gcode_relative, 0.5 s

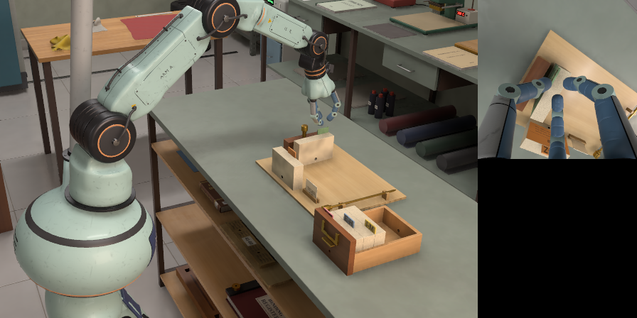R 610 273 139, 25 11 -96, 30 -95 -4, 20, tips 0 -18 146, 15 9 147, -16 9 146. Base. Camera 0 -1343 898, 19 86 -47, 98 -21 0

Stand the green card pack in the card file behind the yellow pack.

G91 G1 X-0.8 Y1.3 Z-11.0 A0.2 B-0.1 C-0.2 S20.0
